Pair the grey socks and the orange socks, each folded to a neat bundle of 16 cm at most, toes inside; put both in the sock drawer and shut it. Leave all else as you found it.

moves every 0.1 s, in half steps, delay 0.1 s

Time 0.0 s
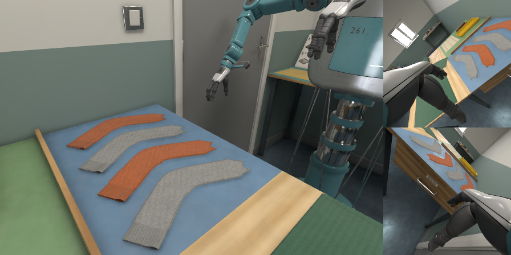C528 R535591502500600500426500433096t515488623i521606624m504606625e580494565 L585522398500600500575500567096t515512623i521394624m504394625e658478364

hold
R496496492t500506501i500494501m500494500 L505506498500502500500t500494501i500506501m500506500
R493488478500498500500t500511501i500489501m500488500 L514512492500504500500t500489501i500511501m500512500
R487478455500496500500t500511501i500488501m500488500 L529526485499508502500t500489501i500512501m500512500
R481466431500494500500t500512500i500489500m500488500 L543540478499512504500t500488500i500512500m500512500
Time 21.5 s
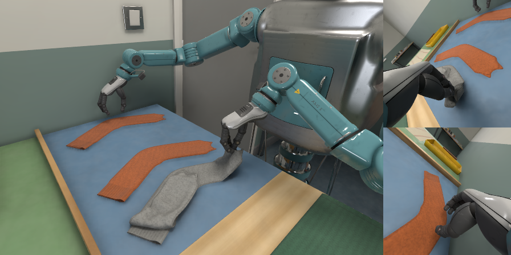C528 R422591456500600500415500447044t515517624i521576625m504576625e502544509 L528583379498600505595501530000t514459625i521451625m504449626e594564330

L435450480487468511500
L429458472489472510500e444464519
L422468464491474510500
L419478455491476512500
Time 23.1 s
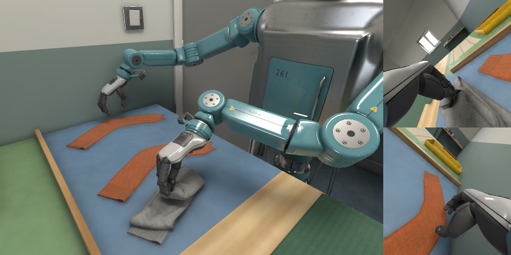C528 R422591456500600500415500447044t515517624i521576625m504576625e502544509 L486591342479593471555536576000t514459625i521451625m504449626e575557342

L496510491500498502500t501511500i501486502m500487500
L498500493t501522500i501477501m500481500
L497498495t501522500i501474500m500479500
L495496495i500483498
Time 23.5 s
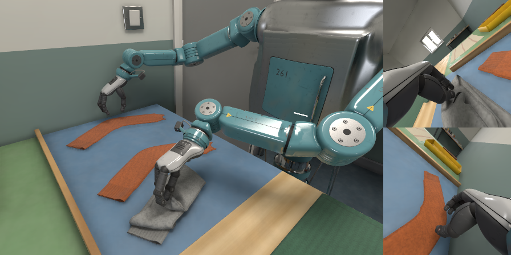C528 R422591456500600500415500447044t515517624i521576625m504576625e502544509 L485594340479593469552537577014t515468625i521441628m504437625e575557343

L497496497
L497490497
L497480497
L499462498
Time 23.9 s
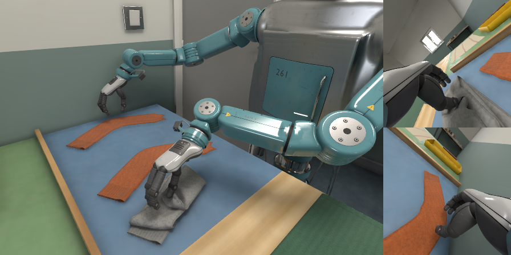C528 R422591456500600500415500447044t515517624i521576625m504576625e502544509 L484593339479593470552537577043t515482624i522424626m504424625e575556343

L500452498
L500454498
L500468498
L500482500
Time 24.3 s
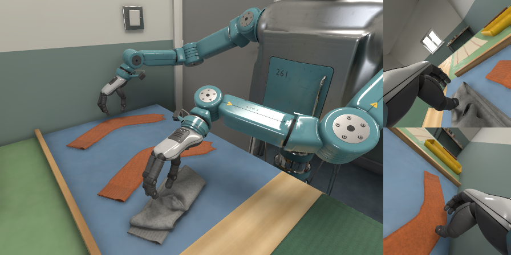C528 R422591456500600500415500447044t515517624i521576625m504576625e502544509 L484584339478593470552537577044t515483624i521424626m504424625e574553341

L500494500
hold
hold
L497504495503498497500t500498500i500503499
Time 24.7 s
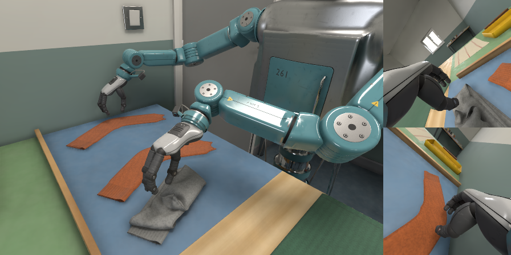C528 R422591456500600500415500447044t515517624i521576625m504576625e502544509 L484582339479593470552537577044t515483624i521424626m504424625e573553341

L497508489508496494500t500493500i499505499m500502500
L493514480515494491500t500498500i500502500m501500500
L491518471522492487500t500495500i500503500m500502500
L490522465524492485500t500502500i500498500m500501500
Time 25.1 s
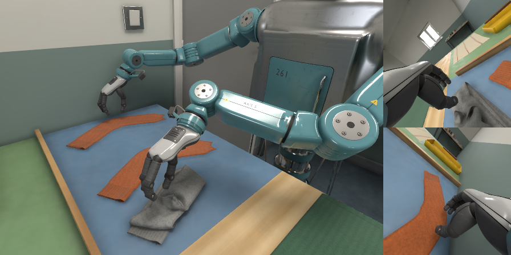C528 R422591456500600500415500447044t515517624i521576625m504576625e502544509 L483584336485596476551528581038t515479624i521427625m504425625e572552341

L490524465526492486500e482474499
L492522465524492485500e478464497
L491520469522492485500e476460498
L493516478517494490500e479468501
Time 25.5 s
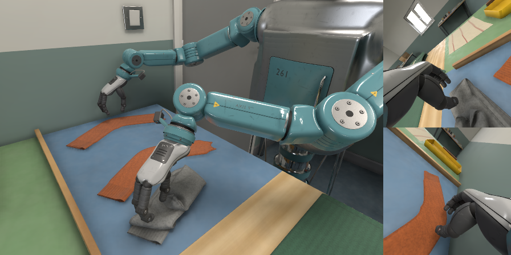C528 R422591456500600500415500447044t515517624i521576625m504576625e502544509 L481589329497600494548507587040t515480624i521426625m504426625e568546341

L496510484512496493500e487478503
L498504491e493486502
hold
hold
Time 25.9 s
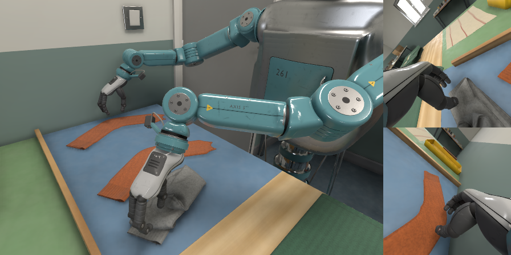C528 R422591456500600500415500447044t515517624i521576625m504576625e502544509 L481591327501600501546498589040t515481624i521426625m504426625e565541342

hold
L499520506501504504500
L498538510502508507500e510514492
L498544510502508507500e510512492
L497536505501506504500t500498500i500502500m500502500e505508495
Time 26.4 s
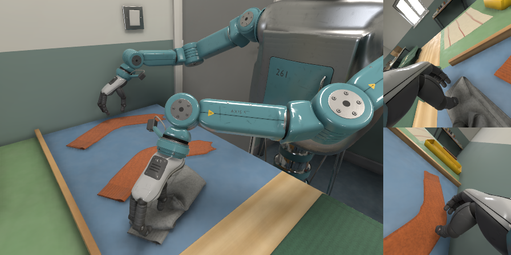C528 R422591456500600500415500447044t515517624i521576625m504576625e502544509 L480595328499600502548499587040t515481624i521426625m504426625e566543341

L499528504501504502500t500495500i500504500m500505500e502506500
L500516502i500504500
R500500500 Lt500496500i500504500m500505500
Lt501496500i500504500m500505500
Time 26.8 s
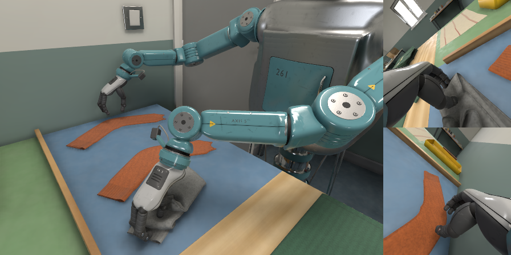C528 R422591456500600500415500447044t515517624i521576625m504576625e502544509 L480600329497600503551499586034t515478624i521429625m504430625e567543341

Lt501496500i500504500e499494496
Li500504500m500505500
Lt501495500i500504500m500505500
Lt501495500i500504500m500505500
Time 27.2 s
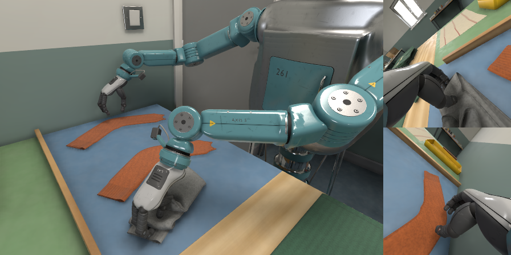C528 R422591456500600500415500447044t515517624i521576625m504576625e502544509 L480600329497600503551499586027t514476624i521434625m504435625e567543340

Lt501495500i500504500m500505500
Lt501494500i500504500m500505500
L501508496t501494500i500504500m500505500
Lt501493500i500505500m500505500
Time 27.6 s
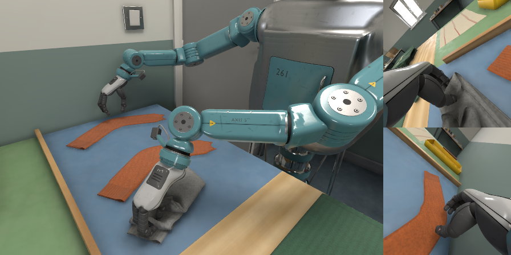C528 R422591456500600500415500447044t515517624i521576625m504576625e502544509 L480600329497600503551499586018t515474625i521439625m504442625e567542340

Lt500498499i500505500m500505500
Li500505500m500505500
Li500505500m500505500
L500506498i500506500m500505500
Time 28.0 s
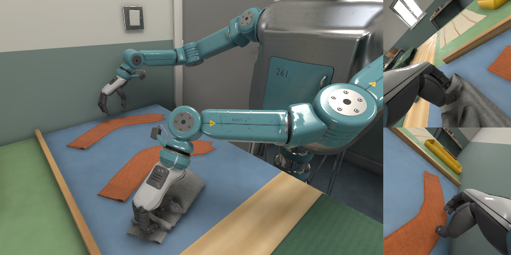C528 R422591456500600500415500447044t515517624i521576625m504576625e502544509 L480600329497600503551499586012t515472625i521444626m504448625e567542340

L502500500i500506499m500504500
L503492503i500507498
L503482505t501493499i500504498m500502498
L503474505t501488498i499505498m501503498
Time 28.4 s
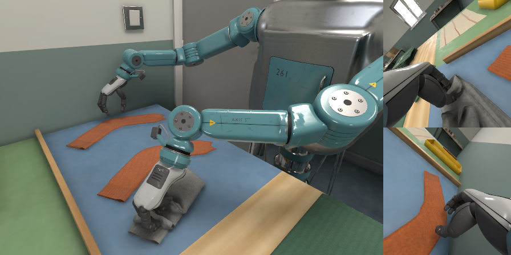C528 R422591456500600500415500447044t515517624i521576625m504576625e502544509 L480600329497600503551499586006t515472624i521450625m504452626e567543340

L503480505t502485496i499507497m501504498
L501492502
Li499508497m500505498
hold
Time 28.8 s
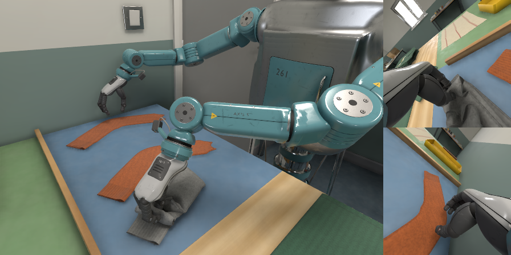C528 R422591456500600500415500447044t515517624i521576625m504576625e502544509 L481596330497600503551499586001t515468624i521451625m505453625e568542338

Lt501487497
Li499509497
L501494502498500500500
L502486507494502500500t502486496i499510496
L508470518487504501500
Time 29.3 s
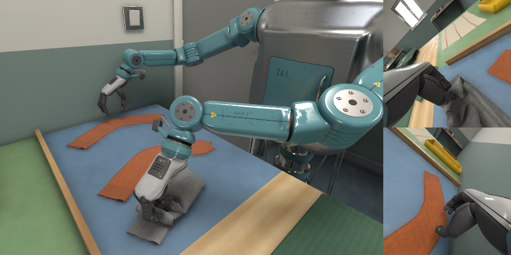C528 R422591456500600500415500447044t515517624i521576625m504576625e502544509 L481595331497600501551500586001t515469625i520453625m504453626e568542338

L518452534483504504500e507492479
L527444550482506506500
L537448567483506508500
L542458581483504508500
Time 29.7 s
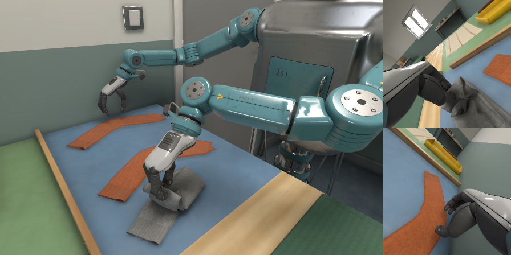C528 R422591456500600500415500447044t515517624i521576625m504576625e502544509 L485585338493599490554512583001t515468625i520453625m504453626e569541335

L547476590483504508500
L546498588485506511500
L544520581485506511500e500526523
L537536567485504509500e499526527
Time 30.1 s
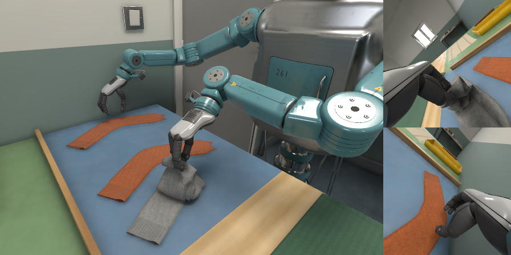C528 R422591456500600500415500447044t515517624i521576625m504576625e502544509 L494582356484596479556526579001t515468624i520452625m504453626e570545336

L526544552487504509500e501528527
L518542535490504508500t502488496i501506498m500502498
L511532521493504504500t501498499i502490502m500489500
L505520512t500510500i501479502m500476500
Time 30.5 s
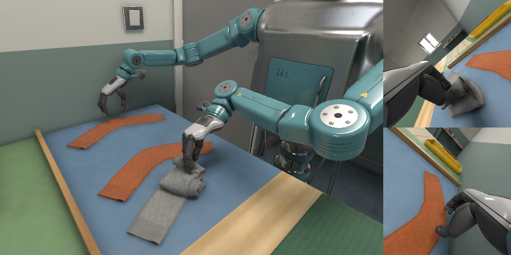C528 R422591456500600500415500447044t515517624i521576625m504576625e502544509 L499590365478593471556537574001t515468624i521452625m504452625e571550342

L501508502t500515500i500475501m500474500
L500502498500500500500t500514500i499479498
L499500498i500488498m500491500
Li500495499
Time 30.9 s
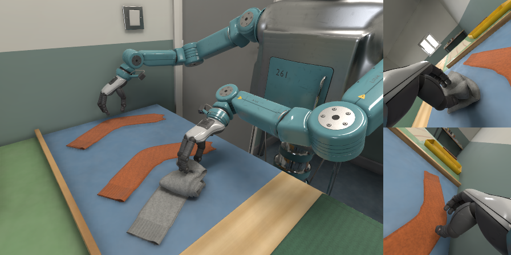C528 R422591456500600500415500447044t515517624i521576625m504576625e502544509 L500592366477593470556538573040t515481624i521426626m504426625e571552343

L499498498
L499490498
L499476498
L500460500
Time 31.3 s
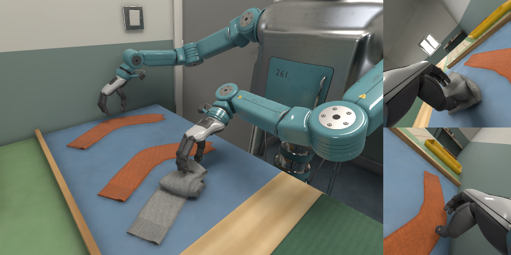C528 R422591456500600500415500447044t515517624i521576625m504576625e502544509 L499590366477593470557538573045t515483624i521424625m504423625e571551342

L500446500
L500446500e487474493
L500458500e489476493
L500476500
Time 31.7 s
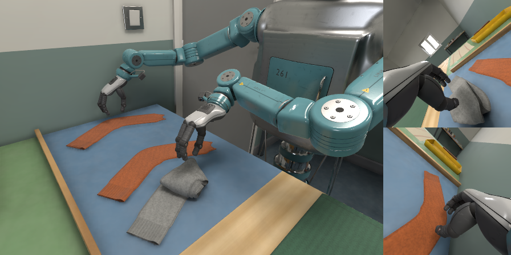C528 R422591456500600500415500447044t515517624i521576625m504576625e502544509 L499580366477593470556538573045t515483624i521424625m504423625e569547341

L500488500
hold
hold
hold
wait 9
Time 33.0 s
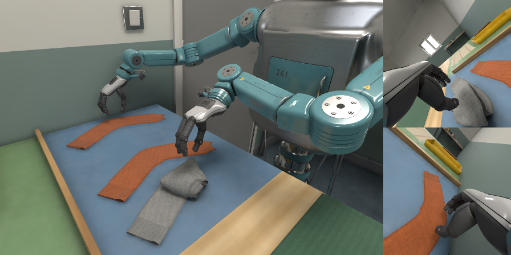C528 R422591456500600500415500447044t515517624i521576625m504576625e502544509 L499578366477593470556538573045t515483624i521424625m504423625e569546340

L493504488502498499500t500498500i500502500m500502500
L484510473507498498500t500496500
L473518452512498495500t500498500
L463524433516498494500t500496500i500502500m500501500
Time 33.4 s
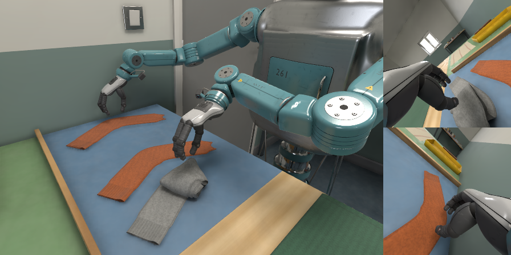C528 R422591456500600500415500447044t515517624i521576625m504576625e502544509 L497579362479594473556534575041t515481624i521425625m504425625e569546339

L456526421518498492500t500500501i500501500
L453528418521496491500e508486477
L453528418521496491500i500499500e500482484
L453526416520496493500
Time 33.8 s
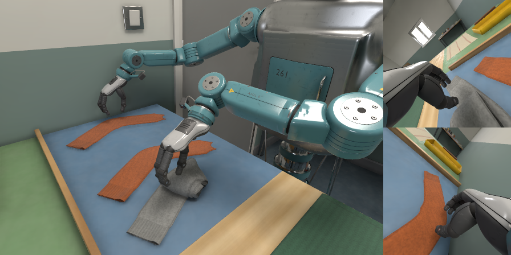C528 R422591456500600500415500447044t515517624i521576625m504576625e502544509 L488585346486598486556520581039t515480625i521426625m504426625e571544335

L455526418520498493500
L459524426518498492500
L467518444514498495500
L476512463509498498500
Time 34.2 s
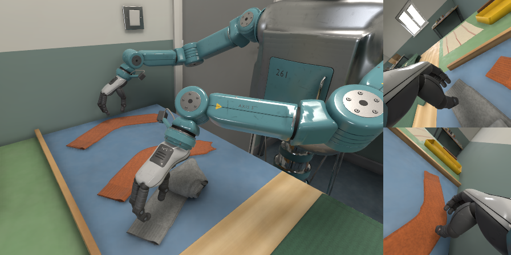C528 R422591456500600500415500447044t515517624i521576625m504576625e502544509 L479591331493600500555504583040t515481625i521426625m504426625e569541335

L488506483
L497502495500500500500
hold
hold
L500518500
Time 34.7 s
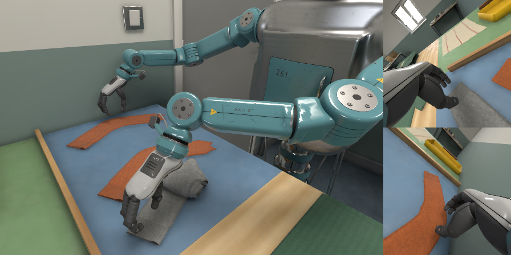C528 R422591456500600500415500447044t515517624i521576625m504576625e502544509 L477592327493600502555502584040t515481625i521426625m504426625e567539337

L500538500
L500544502
L500536502500502500500t500496499i500502500m500503500
L500524502t500493499i500504500m500505500
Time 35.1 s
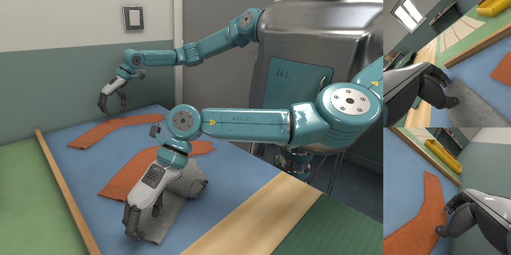C528 R422591456500600500415500447044t515517624i521576625m504576625e502544509 L477599327493600502555502584040t515480625i521426625m504426625e567542339

L502516500t500494500i500504500m500505500
Li500504500m500505500
Lt500496500i500504500m500505500
L500506498t500495500i500504500m500505500
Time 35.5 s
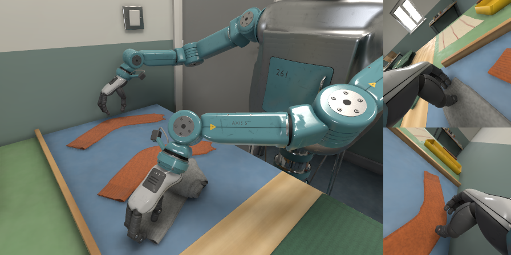C528 R422591456500600500415500447044t515517624i521576625m504576625e502544509 L477601328493600502555502583028t515475625i521430625m504432625e567543340

Lt500495500i500504500m500505500
Lt500495500i500504500m500505500
Lt500495500i500504500m500505500
Lt500494500i500505500m500505500
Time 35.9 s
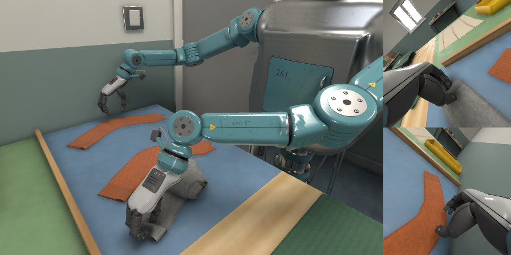C528 R422591456500600500415500447044t515517624i521576625m504576625e502544509 L477601328493600502555502583019t515471625i521435625m504439625e567543340

Lt500494499i500505500m500505500
Lt500494499i500505500m500505500
Lt500494500i500505500m500505500
Li500505500m500504500
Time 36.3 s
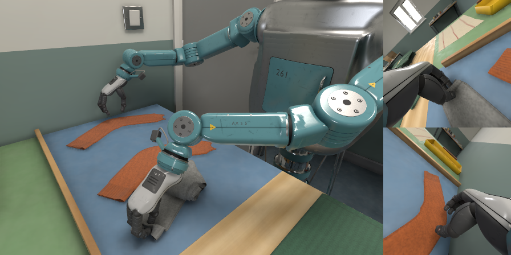C528 R422591456500600500415500447044t515517624i521576625m504576625e502544509 L477601328493600502555502583007t515465624i521441625m504445625e567543340

Lt500495500i500505500m500504500
Lt500493499i500506500m500505500
Li500506500m500505500
L502500500t500497499i500507499m500505500
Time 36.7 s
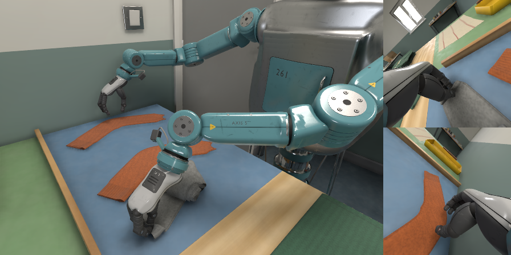C528 R422591456500600500415500447044t515517624i521576625m504576625e502544509 L477601328493600502555502583000t515463625i521446626m504449626e567543340

L503492503t500493498i500505498m500503499
L505482505t501486496i499507497m501504497
L505474505t501481494i499509496m501505496
L503480505t501481494i498511496m501506497
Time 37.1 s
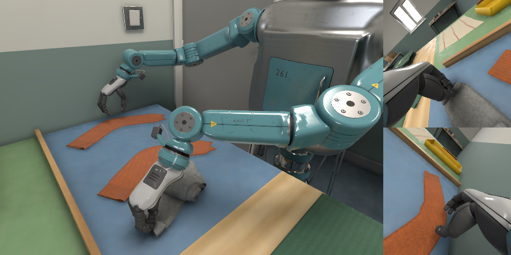C528 R422591456500600500415500447044t515517624i521576625m504576625e502544509 L478598328493600502555502583000t515462625i522448626m504449626e567543339

hold
hold
hold
L501488504496500499500e497490497
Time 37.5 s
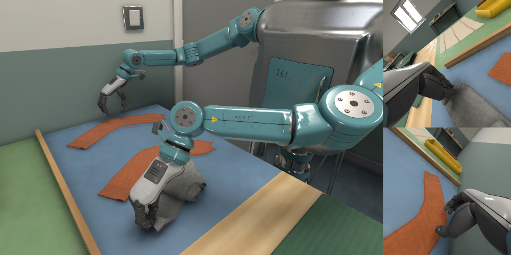C528 R422591456500600500415500447044t515517624i521576625m504576625e502544509 L478597329493600502555502583000t515462626i520448626m504449626e568542338

L505474512490500498500e497486495
L514456526486502499500
L522442543484504500500
L532438560484504504500
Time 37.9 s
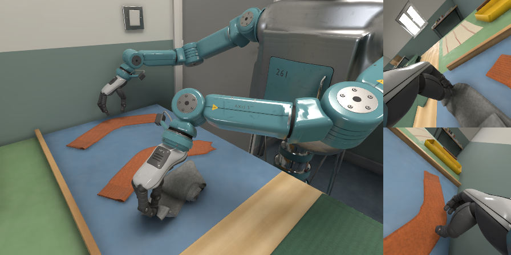C528 R422591456500600500415500447044t515517624i521576625m504576625e502544509 L480590332494600495556508582000t515462626i520448626m504449626e568540336

L542444572486504507500
L549462583485506509500e508508492
L552480589485506509500e503512503
L550502587485506509500e502522515
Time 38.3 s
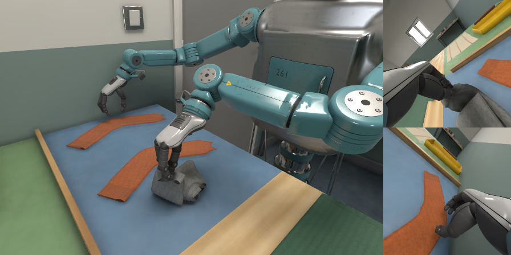C528 R422591456500600500415500447044t515517624i521576625m504576625e502544509 L489580348487598484558520579000t515462626i520448626m504449626e570541333

L547520582487506509500e500528525
L539536567487504509500
L529542551487504509500i500511496
L520540534490504506500t501491496i501503498m500499498
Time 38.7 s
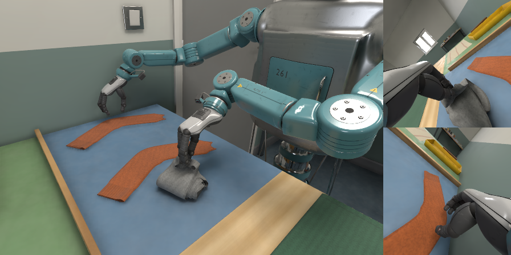C528 R422591456500600500415500447044t515517624i521576625m504576625e502544509 L498584363480595475559532574000t515462626i520448626m504449626e571546337

L513532522495502505500t500508499i501486501m499485499
L506518510497502503500t500520499i500478500m500478500
L501508504t500523500m500484500
L498502500t500515500i500487499m500487500
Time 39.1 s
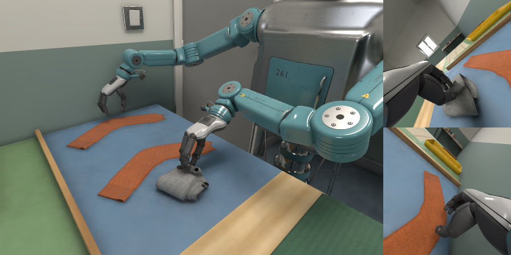C528 R422591456500600500415500447044t515517624i521576625m504576625e502544509 L500589367476593471559538571026t515473625i521433626m504432626e572551341

Li500494499
L499498498t500501500
L499496498
L499484498
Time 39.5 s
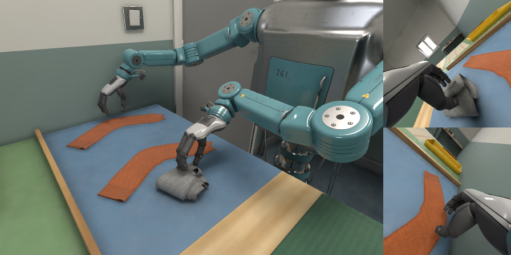C528 R422591456500600500415500447044t515517624i521576625m504576625e502544509 L499589366476593472560537571044t515483625i521424625m504423626e572551341

L500470498
L500454500
L500444500e485472492
L498450500
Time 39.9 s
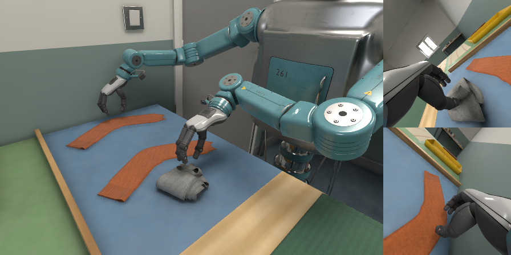C528 R422591456500600500415500447044t515517624i521576625m504576625e502544509 L499582366476593472560537571044t515483625i521424625m504423626e571549340

L500464500
L500482500
hold
hold
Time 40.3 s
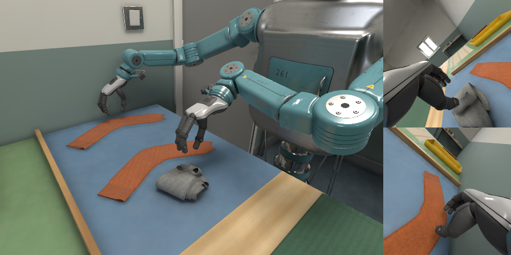C528 R422591456500600500415500447044t515517624i521576625m504576625e502544509 L499576366476593472560537571044t515483625i521424625m504423626e569545338

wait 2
R499520498 L503504511500504498500
R499538498 L508508525503510495500
R499546498 L516516543506516491500
R499538498t500502500i500498500m500497500 L521522557507522489500
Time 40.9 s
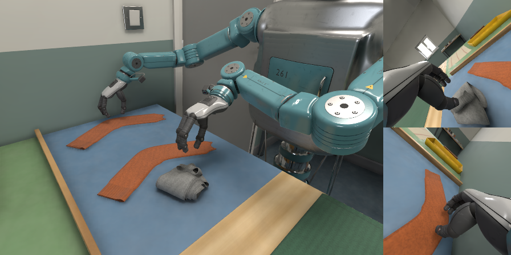C528 R422595455500600500415500447044t515517624i521576625m504576625e502546508 L500576369477593473563536569044t515483625i521424625m504423626e569545339

R499526498t500504500i500496500m500495500 L526526568508528485500e501510511
R500514500t500504500i500496500m500495500 L525526572510530486500e499508512
R500506500t500504500i500496500m500495500 L527526575510530484500e500510515
Rt500504500i500496500m500495500 L527526575510530484500e500514516
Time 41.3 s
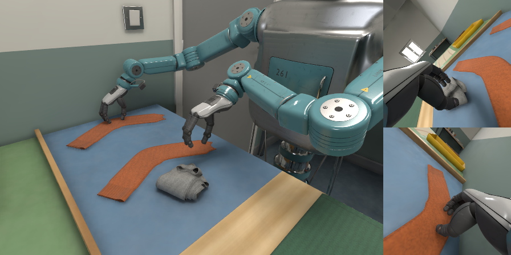C528 R421601455500600500415500447037t515520624i521573625m504572625e502548506 L505581382481597482577526558044t515483625i521424625m504423626e569547341

Ri500496500m500495500 L527526575510530486500e499514518
Rt500504500i500496500m500495500 L525528572510530486500e499514518
Rt500504500i500496500m500495500 L524526570510530486500e499512520
Rt500504500i500496500m500495500 L521524565510526486500e497510520
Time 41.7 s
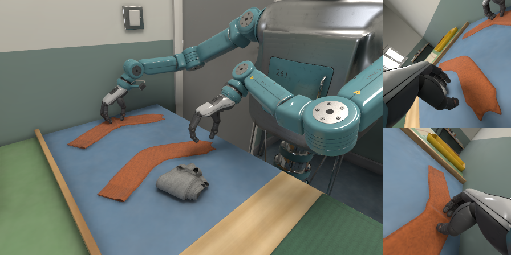C528 R421601455500600500415500447029t515524624i521568625m504566625e502548506 L511587399489599492590513541044t515483625i521424625m504423626e569550345

Rt500504500i500496500m500495500 L516518550507520489500
Rt500505500i500496500m500495500 L511512532504514493500
Rt500505500i500496500m500495500 L504506516
Rt500505500i500496500m500495500
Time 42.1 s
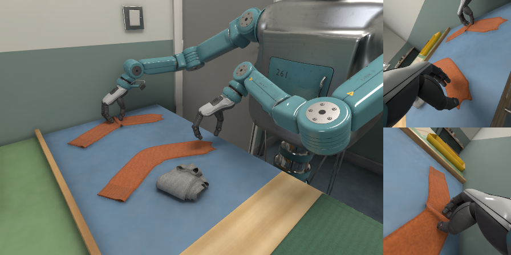C528 R421601455500600500415500447019t515528624i521563625m504560625e502548506 L515591410496600498596504527044t515483625i521424625m504423626e568552349

Rt500505500i500496500m500495500
Rt500505500i500496500m500495500 L500500500
Rt500505500i500496500m500495500
Rt500506500i500496500m500495500
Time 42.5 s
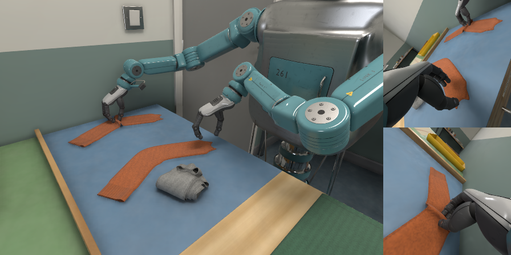C528 R422601455500600500415500447008t516533625i521558625m504554625e502548506 L515592410497600499596504526044t515483625i521424625m504423626e568552349

R500496500t500506500i500496500m500494500
R500488500t500506499i500495500
R500476500t500507499i500495500
R500470500t500508499i500494499
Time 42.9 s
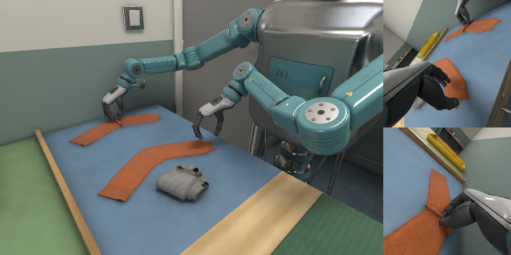C528 R422600455500600500415500447000t515537625i521554626m504549626e502548507 L515592410497600499596504526044t515483625i521424625m504423626e568552349

R500480500t500504499
R500492500t500509497i500495498m500495498
Rt501515495i499491497m501494497
Rt501518494i499489496m501493496
